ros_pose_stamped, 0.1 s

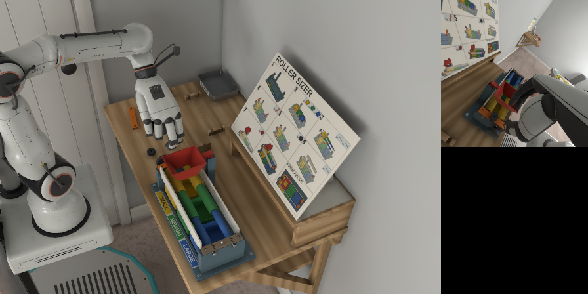R 416 33 217, 0 2 -100, 10 -100 -2, 40, tips 21 36 176, 33 97 178, 9 97 178, -14 57 94, -30 55 85. Base. Camera 135 -995 1232, 28 65 -71, 92 -39 2
pose: {position: {x: 0.4160, y: 0.0329, z: 0.2169}, orientation: {x: -0.999, y: -0.049, z: 0.002, w: 0.008}}
gripper: {position: 0.0395}
thumb: {thumb_x: 0.0210, thumb_y: 0.0357, thumb_z: 0.1762}
index: {index_x: 0.0332, index_y: 0.0965, index_z: 0.1779}
middle: {middle_x: 0.0092, middle_y: 0.0966, middle_z: 0.1780}
ring: {ring_x: -0.0139, ring_y: 0.0572, ring_z: 0.0936}
little: {little_x: -0.0303, little_y: 0.0553, little_z: 0.0845}
base: {forward: 0.0000, left: 0.0000, turn_left: 0.000}

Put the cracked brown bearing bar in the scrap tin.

pose: {position: {x: 0.4216, y: -0.0201, z: 0.2230}, orientation: {x: -0.999, y: -0.045, z: 0.001, w: -0.002}}
gripper: {position: 0.0394}
thumb: {thumb_x: 0.0210, thumb_y: 0.0351, thumb_z: 0.1763}
index: {index_x: 0.0332, index_y: 0.0966, index_z: 0.1779}
middle: {middle_x: 0.0091, middle_y: 0.0965, middle_z: 0.1780}
ring: {ring_x: -0.0139, ring_y: 0.0572, ring_z: 0.0932}
little: {little_x: -0.0300, little_y: 0.0555, little_z: 0.0838}
base: {forward: 0.0000, left: 0.0001, turn_left: 0.000}
